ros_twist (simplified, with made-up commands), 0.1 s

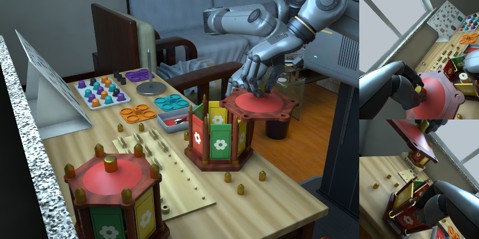R 505 10 140, 10 -9 -99, 99 14 9, 0, tips 17 37 123, 24 54 125, 6 52 124, -13 49 121. L 578 158 277, 7 -2 -100, -89 45 -7, 13, tips 16 -32 123, 25 -61 124, 6 -62 124, -13 -56 121. Base. Camera 1121 754 627, -42 -77 -48, -87 50 -3

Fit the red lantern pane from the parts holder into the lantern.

right_twist: {linear: {x: 0.010, y: -0.003, z: -0.005}, angular: {x: 0.00, y: 0.00, z: 0.00}}
right_gripper: {position: 0.000}
right_thumb: {thumb_x: 0.000, thumb_y: 0.000, thumb_z: 0.000}
right_index: {index_x: 0.000, index_y: 0.000, index_z: 0.000}
right_middle: {middle_x: 0.000, middle_y: 0.000, middle_z: 0.000}
right_ring: {ring_x: 0.000, ring_y: 0.000, ring_z: 0.000}
left_twist: {linear: {x: 0.000, y: 0.000, z: 0.000}, angular: {x: 0.00, y: 0.00, z: 0.00}}
left_gripper: {position: 0.000}
left_thumb: {thumb_x: 0.000, thumb_y: 0.000, thumb_z: 0.000}
left_index: {index_x: 0.000, index_y: 0.000, index_z: 0.000}
left_middle: {middle_x: 0.000, middle_y: 0.000, middle_z: 0.000}
left_ring: {ring_x: 0.000, ring_y: 0.000, ring_z: 0.000}
cmd_vel: {linear: {x: 0.000, y: 0.000}, angular: {z: 0.00}}
